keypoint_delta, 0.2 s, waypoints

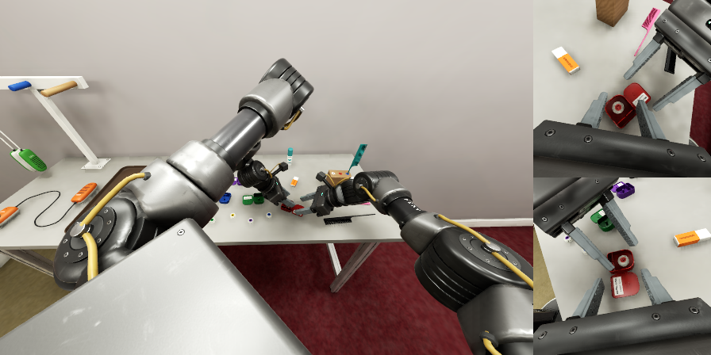R 134 540 437, -67 68 30, 41 0 91, 62. L 88 532 462, 64 75 15, 24 -1 -97, 48. Camera 577, 0 67 74, 100 0 0

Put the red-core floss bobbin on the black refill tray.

R495520502500501500500500500 L500507493499501525487500512
